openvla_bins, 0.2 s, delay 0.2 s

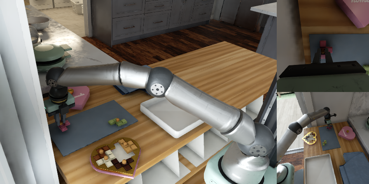R -322 120 964, -16 77 62, 72 -34 60, 13. Base. Camera 695, 6 -84 -54

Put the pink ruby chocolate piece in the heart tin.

161 136 113 131 91 103 1 128 128 128
